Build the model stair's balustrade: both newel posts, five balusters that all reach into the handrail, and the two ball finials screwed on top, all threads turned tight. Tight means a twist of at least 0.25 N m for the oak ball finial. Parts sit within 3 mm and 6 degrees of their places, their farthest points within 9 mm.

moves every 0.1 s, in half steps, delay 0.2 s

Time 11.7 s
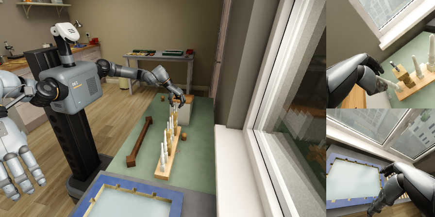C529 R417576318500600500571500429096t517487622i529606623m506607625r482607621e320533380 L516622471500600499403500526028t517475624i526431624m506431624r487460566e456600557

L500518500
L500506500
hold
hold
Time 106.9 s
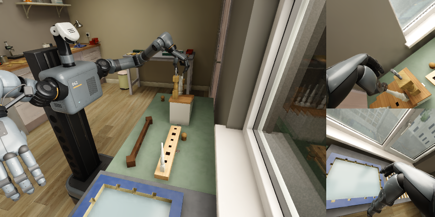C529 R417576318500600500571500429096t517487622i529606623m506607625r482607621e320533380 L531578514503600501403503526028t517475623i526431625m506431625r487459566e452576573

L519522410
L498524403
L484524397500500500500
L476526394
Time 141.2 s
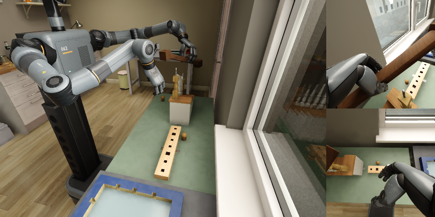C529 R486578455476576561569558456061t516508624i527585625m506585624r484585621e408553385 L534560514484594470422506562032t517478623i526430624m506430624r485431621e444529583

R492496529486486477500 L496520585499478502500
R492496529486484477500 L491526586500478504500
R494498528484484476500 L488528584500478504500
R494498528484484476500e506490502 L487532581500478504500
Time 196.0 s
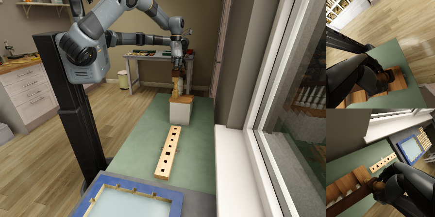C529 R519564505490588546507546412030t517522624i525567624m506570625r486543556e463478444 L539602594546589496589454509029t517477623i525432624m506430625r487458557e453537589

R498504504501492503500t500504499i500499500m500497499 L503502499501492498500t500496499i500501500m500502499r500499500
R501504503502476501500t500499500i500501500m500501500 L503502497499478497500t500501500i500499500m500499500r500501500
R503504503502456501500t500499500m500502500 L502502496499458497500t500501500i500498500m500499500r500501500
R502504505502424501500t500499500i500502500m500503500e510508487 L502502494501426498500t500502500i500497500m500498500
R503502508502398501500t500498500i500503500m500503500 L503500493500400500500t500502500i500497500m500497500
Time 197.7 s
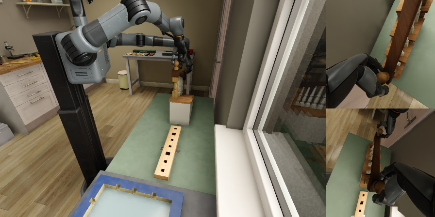C529 R519564507484588455543547577045t517516624i526577624m506578625r487541566e475493432 L541602593462588530422453541045t517484623i526423625m506422625r487460567e454538588

R491500496500386500500e512530488 L500500509500384500500
R492500494500386500500e511528490 L499500508500386500500
R494500493500386500500e508526491 L497498507500386500500
R495500491500386500500e508524492 L495500507500386500500
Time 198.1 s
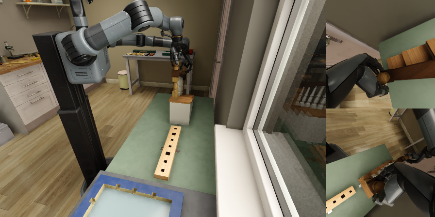C529 R518564507523588458470547583045t517516624i526577624m506578625r487541567e477500429 L541602594453588491418453468045t517484623i526423625m506422625r487460567e454539588

R498500490500386500500e507522494 L495500507500386500500
R498500490500386500500e506520496 L493500506500386500500
R500500489500386500500e505518498 L491500505500386500500
R504500491501386498500e504516495 L490500502500386500500
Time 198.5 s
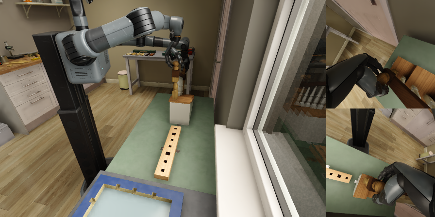C529 R518564506546588490418547532045t517516624i526577624m506578625r487541567e479505427 L541602594476588459469453417045t517484623i526423625m506422625r487460567e454539588

R506500492501386498500e505516498 L489500500500384500500
R505500493498390499500e503512499 L491500496500390500500
R504500495498410499500e502508501 L493500497500410500500
R503500497500436500500 L494500498499436502500
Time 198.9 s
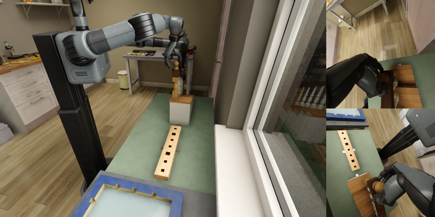C529 R519564506538588529421547460045t517516624i526577624m506578625r487541567e480508427 L540602595515588455542453422045t517484623i526423625m506422625r487460567e453541589

R503500499500466500500 L498500499499466502500
hold
hold
hold
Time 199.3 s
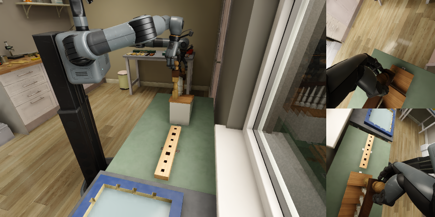C529 R519564506524588541444547432045t517516624i526577624m506578625r487541567e480509427 L540602595531588464569453445045t517484623i526423625m506423625r487460567e453541588

hold
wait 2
R499500502t500505500i500496500m500494500 L500500500500502500500t500495500i499506500m500505500
R498498504502502501500 L500500500501504498500
Rt500505500i500496500m500494500 Lt500495500i499506500m500505500
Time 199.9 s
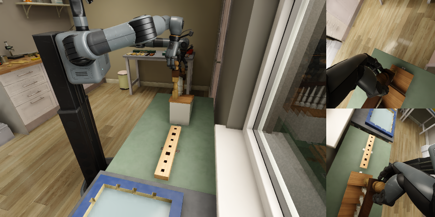C529 R519564506524588541443547432044t517517624i526577624m506576625r487541567e480509427 L540602595531588464569453445043t517483623i526424625m506424625r487460567e453541588

R498500499500502500500t500504500i500496500m500494499 L500498500500502500500t500496500i499506500m500505500
Rt500504500i500496500m500494500 L500498500t500496500i499506500m500505500
R500500500500502500500t500501500i500496500m500497500 Lt500501500i500502500m500505500
Rt500499500i500496500m500500499 Lt500498499i500504499m500502499
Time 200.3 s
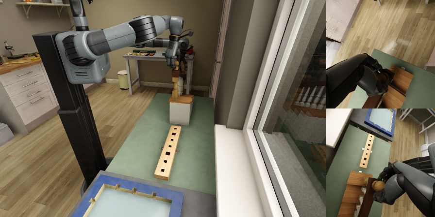C529 R518564506524588541442547433033t517521624i526571624m506570625r487541567e480509427 L540602595530588464568453443033t517479624i526430625m506430625r487460567e453541588

R500500500500506500500t500502499i500501500m500498499 L501500498500504500500t500491498i500506498m500504498r500500498
R498500499500522500500t501509499i500498500m500495499r500500499 L503500499500520500500t501484497i499508498m500506498r500500497
R497500501500542500500t501514497i500496499m500493498r500500497 L504498502501542498500t501483497i499508498m500507498
R496500505500574500500t501513498e497488501 L506500502501574498500r500500497e498490506
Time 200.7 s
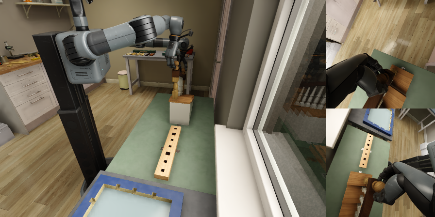C529 R518564506527588539437547438033t517521624i526570625m506569625r487541567e480509427 L540602595528588462564453439031t517479623i525432625m506431625r487460565e453541588

R495500507500600500500i500496499m500492498r500500497 L508500501500600500500m500509497r500500497
R496502509500612500500r500500497e495484502 L511502500500612500500i499507498
R496502509502614501500m500491497r500500497e495480502 L510502498498614499500r500500497
R499502508500614500500t501513497r500500497 L508502497498614499500
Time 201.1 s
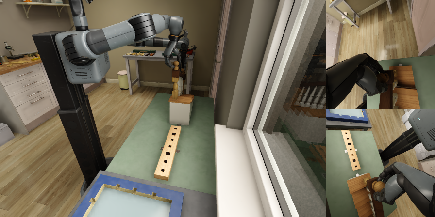C529 R518564506545588513412547490031t517522624i525569624m506569625r487541563e479506428 L541602594498588453512454412029t517477624i525434624m506430625r487460561e454540588

R500502509500614500500t502514497i500496499m500491497r500500497 L508502497499614497500
R502502510500614500500t502515497m500490497e494480504 L507500494501614498500r500499498
R506502507500614500500t502517496i500495499r500501497e491474505 L503500493500614500500
R508502506500614500500e491474507 L502502490500614500500
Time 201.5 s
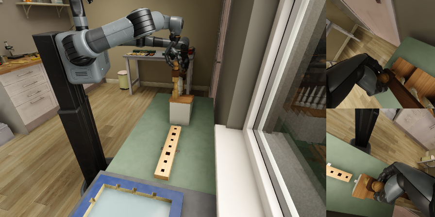C529 R518564507537588470441547566030t517522624i525568624m506569625r487541559e478502429 L541602594461588475435454439029t517477624i525434624m506431625r487459558e453539589

R508502506500614500500e488472508 L501502492500614500500r500499499
R507502503500614500500m500489496r500501499e487470510 L500502491499614502500
R508502501500614500500e486468511 L497502492499614502500
R509502500497614501500e486470513 L494502493500616500500
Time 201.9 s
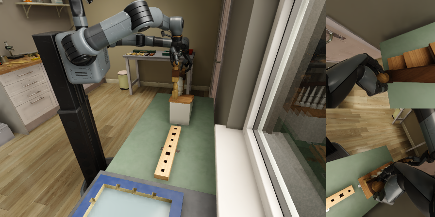C529 R518564507507588453501547588030t517522624i525568624m506569625r487542557e476497431 L541602593454588508411454499029t517477624i525434624m506431625r487458557e453539589

R510502498497614501500e487472516 L493502495500614500500t500484496i500506499r500499499
R508504497497614501500e483472514 L493502497499614502500
R507504494497616501500 L492502499501614503500
R505504493497614501500e483474519 L491502500502614501500
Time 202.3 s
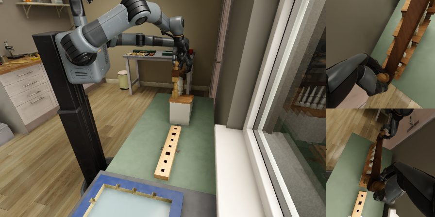C529 R519564507470588464567546558030t517522624i525568624m506569625r486542556e473490434 L541602593476588540441454566029t518477624i525434624m506431625r486457557e453539589

R503504493499614502500e482474521 L490502502502614501500
R500504491499614502500e485478520 L489502506501614503500
R497504492498614504500e486482522 L491502507501614503500
R497504492498614504500 L494504508502614501500
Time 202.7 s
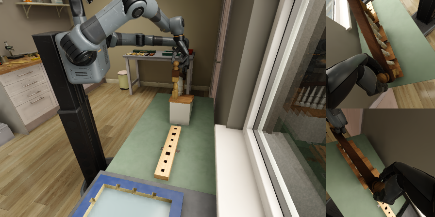C529 R520564507454589504586546478030t517522624i525568624m506569625r486542556e469485437 L540602593519588543520454587029t517477624i525434624m506431625r486457556e453539589

R494504493498614504500e485484524 L495504511504614500500e503494499
R492504494498614504500e485484524 L495504511504616500500e502492501
R491504496498610504500e486488522 L497502512503610499500e500494500
R492504499500590504500e490492518 L502502512502590501500t499485496m500509496
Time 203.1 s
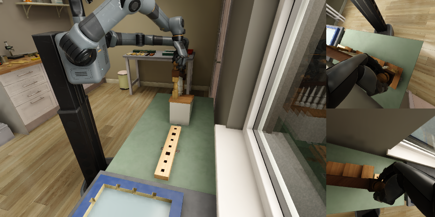C529 R520564506469588535549546426030t517522624i525568624m506569625r486542556e466481442 L539602593543588519573454550029t517477624i525434624m506431625r486457556e453538589

R496504500501564503500e493496512 L503502508503564499500
R497504501501534503500 L503502503503534499500
hold
hold
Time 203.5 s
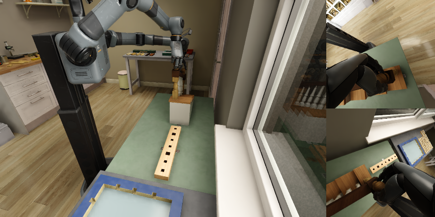C529 R519564506489588545507546412030t517522624i525568624m506569625r486542556e464479444 L539602594546589496588454509029t517478623i525434624m506431625r486457556e453537589

R499504502501496503500t501513497i500497499m500492497 L504502502501498498500t500488498i500504500m500507498
R499504502502490501500t500504499i500499500m500497499 L504502502501492498500t500496499i500501499m500502499
R500504504502476501500t500499500i500501500m500501500 L503502499501476498500t500501500i500499500m500499500
R502504505502456501500t500499500m500502500 L502502496501458498500t500501500i500498500m500499500
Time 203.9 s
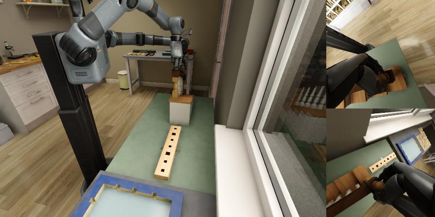C529 R519564506488588545508546412031t517522624i525568624m506569625r486542556e464479444 L539602594546589497588454510029t516478624i525434625m506430625r486457556e453537589

R506504507502424501500t500498500i500502500m500503500e512510488 L503502493501428498500t501502500i500498500m500498500
R506502507502398501500t500498500i500503500m500503500e513512484 L503502493501400498500t501502500i500497500m500497500
R505500509502388501500t500495500i501506500m500507500r500499502e515516480 L506500492498388499500t500505500i501492500m500494500r500501502
R503498508501386498500i501507500r500499505e516518479 L505500493498386499500t500504500i501489500m500494500r500501505
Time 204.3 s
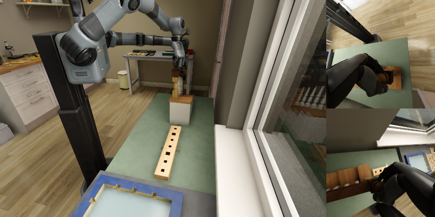C529 R519565506466588533550547427036t517519624i526571624m506572625r486542556e466481442 L540602594542588521572453552034t517480624i525432624m506428624r486457556e453538589

R500498509501386498500t500498500r500499505 L507500494500386500500i501489500r500501505
R499500508503386499500i500502501r500499506e518520479 L506500496500386500500i500496500r500501505
R498500510502386501500r500499505e515520480 L508500497500386500500i500501500r500501505
R496500509500386500500i500499500r500499504e517524481 L507500499498384499500r500501504
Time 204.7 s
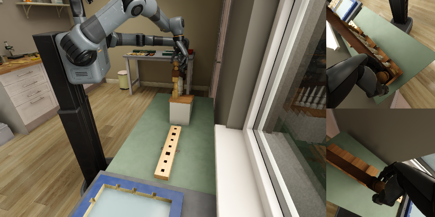C529 R519564507453588497588547490046t517516624i526578624m506578625r487541562e470486437 L540602593512588546508453588046t517484624i527420624m506422625r487458562e453539589

R493500506501386498500r500500503e517524481 L508500501498386499500r500501503
R491500505501386498500e515524480 L507500503500386500500
R492498503500386500500e514528482 L507498503500386500500
R491500500500386500500 L507498505500386500500
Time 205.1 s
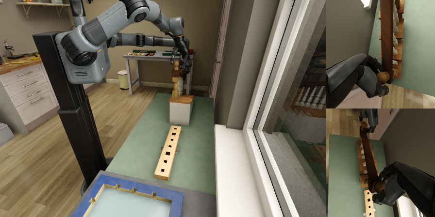C529 R519564508472588462565547560045t517516624i526577624m506578625r487540567e473491433 L541602594473588539439453564045t517484623i526423624m506422625r487460566e453539589

R489500500500386500500e513530484 L506500507500386500500e498496499
R490500498500386500500e512526488 L503500508500386500500e498494504
R491500496500386500500e511526490 L500500509501386498500
R492500494500386500500e511528490 L499500508501386498500
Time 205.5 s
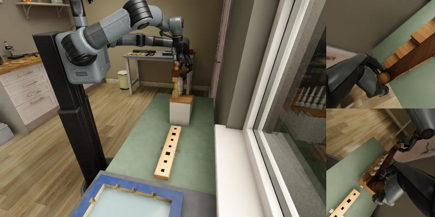C529 R518564507510588453498547588045t517516624i526577624m506578625r487540567e476497430 L541602594453588506412453496045t517484623i526423624m506422625r487460566e454538589

R494498493500386500500e510526491 L497500507500384500500
R495500491500386500500e509526493 L497498507500386500500
R498500490500386500500e507522494 L495500507500386500500
R500500489500386500500e506522496 L491500505500386500500
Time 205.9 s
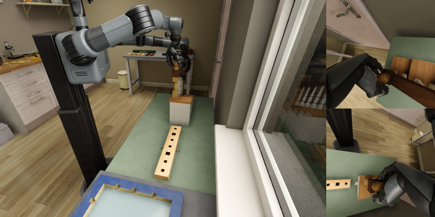C529 R518564507541588476432547557045t517516624i526577624m506578625r487540567e478503428 L541602594465588469445453431045t517484623i526423624m506422625r487460566e453538589

R502500490500386500500e505518498 L490500502500386500500
R501500492500386500500e505518498 L490500502500386500500
R503500493501386498500e506516501 L491500500500386500500
R505500493499390497500e503512499 L490500498500390500500
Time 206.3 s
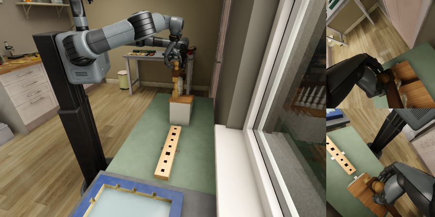C529 R518564506544588516413547487045t517516624i526577624m506578625r487541567e479507427 L541602595500588453515453413045t517484623i526423624m506422625r487460566e453539589

R506500496498410499500e501506503 L493500497499410502500
R505500498500436500500 L494500498499436502500
R503500499500466500500 L498500499500466500500
hold
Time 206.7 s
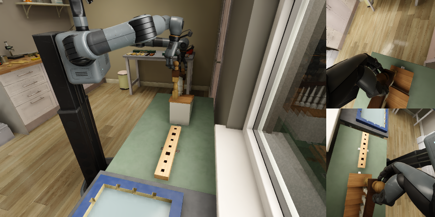C529 R519564506525588540440547435045t517516624i526577624m506578625r487541567e480509427 L540602595529588463566453441045t517484623i526423624m506422625r487460566e453540589

hold
hold
hold
hold
hold
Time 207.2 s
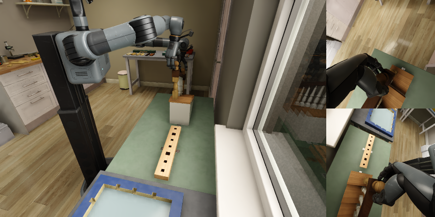C529 R519564506524588541443547432045t517516624i526577624m506578625r487541567e480509427 L540602595531588465569454445045t517484623i526423624m506422625r487460566e453540589

R500500500500502500500t500505500i500495500m500495500 L501500498500502500500t500495500i500504500m500505500
R498500499500504500500 L501498498500504500500
R498500499500504500500t500505500m500494500 Lt500495500i500504500m500505500
Rt500504500i500496500m500494500 Lt500496500i500504500m500505500
R500500500t500504500i500496500m500494500 Lt500496500i500504500m500505500
Rt500499500i500496500m500494500 Lt500496500i500504500m500502500
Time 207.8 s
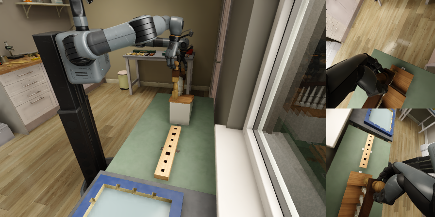C529 R519564506524588540442547434035t517521624i526572624m506572625r487541567e480509427 L540602595530588464568454443036t517479624i526427624m506427624r487460566e453540589

Rt500503499i500499500m500498499 L500500500500502500500t500501500i500504500m500499500
R500500500500504500500t500510498i500498499m500496498r500500498 L500500500498506499500t500498499i500501500m500502499
R499500502500522500500t501517497i500496499m500494497r500500497 L502500501498520499500t501491498i500502499m500505498r500500499
R497500503500544500500t501517497i500494499m500492497 L504500502500542500500t501492499m500504499r500500497
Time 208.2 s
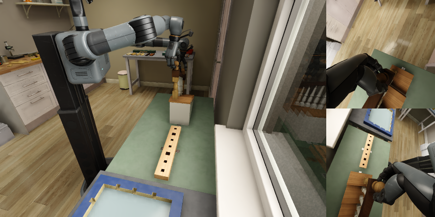C529 R518564506524588540441547434033t517520624i526570625m506569625r487541567e480509427 L540602595530588464567454443033t517479624i526430625m506429625r487460566e453540589

R496500505500574500500m500490497r500500497e497490501 L506500501500574500500t500492499m500504499
R495502507500598500500i500494499r500500497 L508500501501600498500t500492499i500503500m500505499r500500497
R494502508500610500500r500500497e496486500 L511500500501612498500t500491498m500506498r500500497
R496502509500614500500t502516496r500500497e496486500 L511502500501614498500t499490498i500504500m500508498
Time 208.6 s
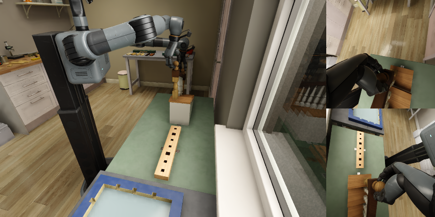C529 R518564506539588526420546463031t516523624i526569624m506571625r487541563e480508427 L540602594513588454539453421031t518477623i526430624m506429625r487460564e453540589

R500502511500616500500e495482502 L510502498500614500500t500488497i500504499r500500497
R502502510500616500500r500501497e493480501 L509502495500614500500t500487497i500505499m500509497
R503502508500614500500e493480501 L508502492500614500500i500504499r500499497
R506502507500614500500 L505502493500614500500t500487497
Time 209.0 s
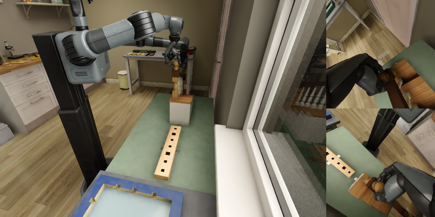C529 R518564507544588483423547544031t516523624i525569624m506570625r487541559e479504428 L541602594470588463458453422029t517476623i525432624m506429625r487460560e454539588

R508502508500614500500r500501498e491474507 L503502493498614499500t500485497i500504499m500510497
R508502506500614500500e488468508 L500502491498614499500t500484496i500505499r500499499
R509502504500614500500e487468510 L498502490500614500500
R508502501498614499500e487470510 L497502492500614500500r500499499
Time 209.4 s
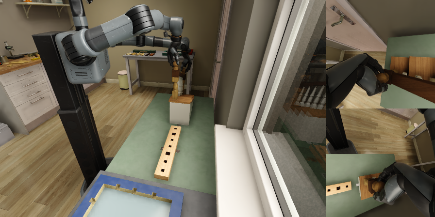C529 R518564507521588458474547584031t516523623i525569624m506570625r487542557e477498430 L541602594453588493416453471029t517476623i525432624m506429625r487459558e453539589

R509502500498614499500e486472511 L496502494499614502500
R510502498498614499500e485470515 L493502495499614502500
R508502497499614502500e484472517 L492502494501616503500
R507504494499614502500t503516497 L490502498502614501500
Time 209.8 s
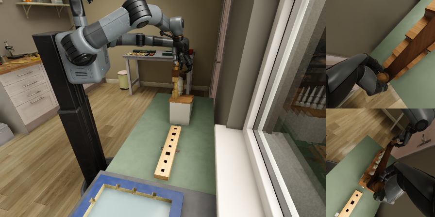C529 R519564507483588456546547575031t516523623i525568624m506570625r486542556e474492433 L541602593464588530423454544029t517476623i525432624m506429625r487458557e453538589

R505504493497614501500e486476518 L489502500500614500500
R503504493497614501500e484474521 L490504502501614503500
R501504492499614502500e484476521 L491504505501614503500
R500504491499614502500e484480521 L493502506502614501500
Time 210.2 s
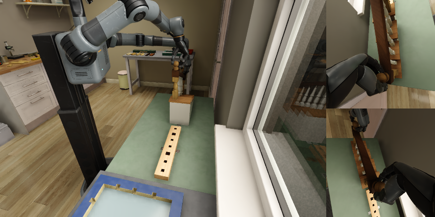C529 R520564507456588484587546515031t517522624i525568624m506570625r486542556e471487436 L540602593500588547482454587029t517476623i525432624m506429625r486458557e452538590

R498504490498616504500e484482521 L494502508502614501500
R494504493498616504500e486484522 L494504508504616502500
R493504495498614504500e486486522 L496504509503614499500
R492504494499610502500e487486520 L500502509503610499500
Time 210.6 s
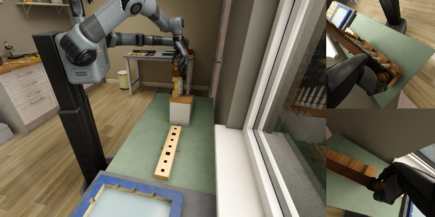C529 R520564506459588524569547444031t517522624i525568624m506570625r486542556e467482440 L540602593535588531554454571029t517476623i525432624m506429625r486458557e453538589

R493504497499588502500e488490517 L501502507503590499500
R494504499501562503500e493494512 L502502505503564499500
R497504501501534503500 L503502503503534499500
hold
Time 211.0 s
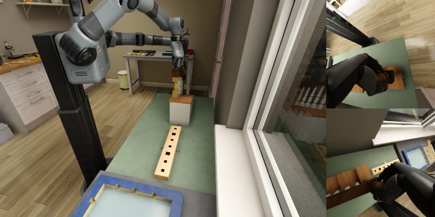C529 R519564506485588544515546413031t517522624i525568624m506570625r486542556e464479444 L539602594547588500587454517029t517476623i525432624m506429625r486458557e453538590

Lt499485496i500504499m500511496r500499500
L504502500501500498500
hold
hold
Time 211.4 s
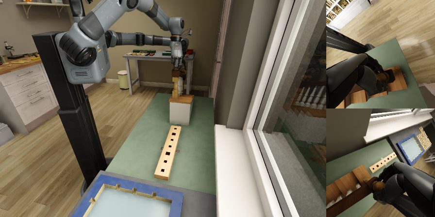C529 R519564506490588546506546412031t517522624i525568624m506570625r486542556e464479444 L539602594546588496588454508029t517476623i525432624m506429625r486457557e453538589

R499504502501496503500t501513497i500496499m500493497 L504502500501496498500t499488497i500503499m500508497
R499504502501492503500t500504499i500499499m500497499 L503502499501492498500t500496499i500501500m500503499
R501504503502476501500t500499500i500501500m500501500 L503502497501476498500t500501500i500499500m500499500
R503502503502456501500t500499500i500502500m500502500 L504502495501456498500i500498500m500499500
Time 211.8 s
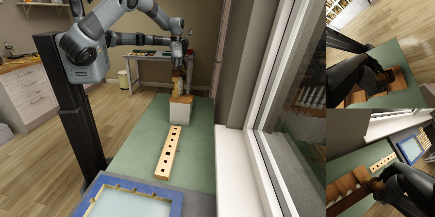C529 R519564506489588545507546412031t517522624i525568624m506570625r486542556e464480444 L539602594546589496588454510029t516477623i525433624m506429625r486457557e453538589

R504502506502424501500t500499500i500502500m500503500e510510487 L503502493501426498500t501502500i500497500m500498500
R506502507500398500500t500498500i500503500m500503500 L503502493500400500500t501502500i500497500m500497500e497498501
R505500509501388498500t500495500i501506500m500506500r500499502 L503500493500390500500t500506500i501493501m500494500r500501501e502496501
R502500510503386499500t499495500i501507501m500506500r500499505 L505498493500386500500t500505500i501492501r500501505
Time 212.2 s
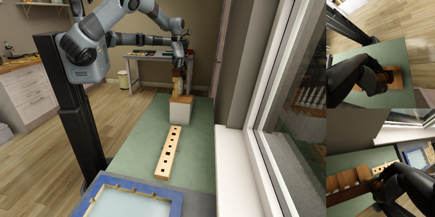C529 R519565506470588537542547422035t517520624i526571624m506572625r486542556e466482441 L540602594544588516576453544033t517479623i526430624m506428625r486457557e453538589

R500500509502386501500t499497500i500505501m500504500r500500506e516520479 L507500494500386500500i501491501
R499500508500386500500i500502500r500499506e514520482 L509502495498386499500i500497500r500501505
R498498510501386498500r500499505e515520480 L508500497498386499500r500501505
R496498509503386499500t500501500i500499500r500499504e516522479 L508500501500386500500i500502500r500501504
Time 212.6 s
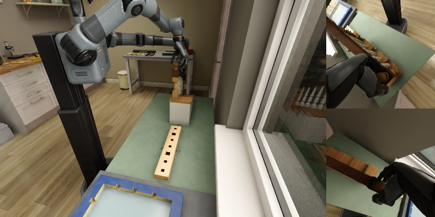C529 R519565507452588502586547481046t517515624i526578625m506578625r487542561e470486437 L540602593517588544517453587045t517484623i526421625m506423625r487458561e453538589

R495500507502386501500e515524480 L508500501500386500500r500501503
R491502505500386500500e516528483 L508500501500386500500
R492500503501386498500e514528482 L507498503500386500500
R491498500501386498500 L507498505500386500500r500500501
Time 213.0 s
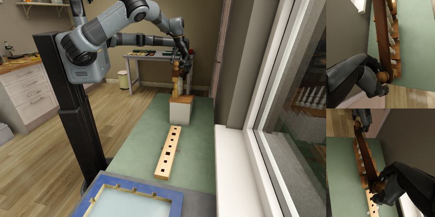C529 R519565507467588466571547552045t517516624i526577625m506578625r487540566e473491433 L541602593478588542446453570045t517484623i526423625m506422625r487459566e453538589

R489498500500386500500e513528484 L505498509501386498500
R490500498500386500500e514528489 L503500508501386498500
R491500496500386500500e511526490 L500500509500386500500
R492500494500386500500e510528491 L499500508498386499500
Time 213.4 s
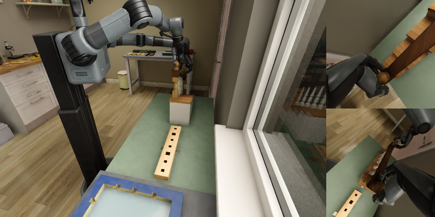C529 R519565507505588453508547588045t517516624i526577625m506578625r487540566e476497430 L541602594454588511412453506045t517484623i526423625m506422625r487460567e453538589

R494500493500386500500e510528491 L497500507500386500500
R495500491500386500500e509526493 L495500507500384500500
R498500490500386500500e507522494 L493500506500386500500
R500500489500386500500e506520496 L491500505500386500500
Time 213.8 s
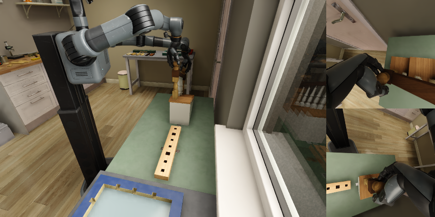C529 R518565507541588477432547557045t517516624i526577625m506578625r487540566e478503428 L541602594464588468445453431045t517484623i526423625m506422625r487460567e453539589

R501500492500386500500e505520498 L492500503500386500500
R501500492499386497500e504516500 L491500500500386500500
R504500491499386497500e503514497 L491500500499386502500
R506500492500390500500e503510499 L492498499499390502500
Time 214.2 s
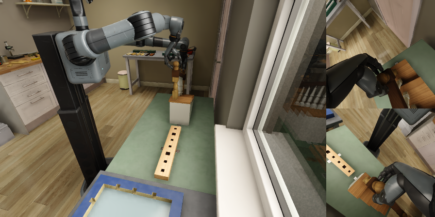C529 R518565506546588511412547496045t517516624i526577625m506578625r487540566e480507427 L541602594495588453506453412045t517484623i526423625m506422625r487460567e453540589

R506500496500410500500 L493500497500410500500
R505500498500436500500 L494500498500436500500
R502500501500466500500 L496500500500466500500
hold
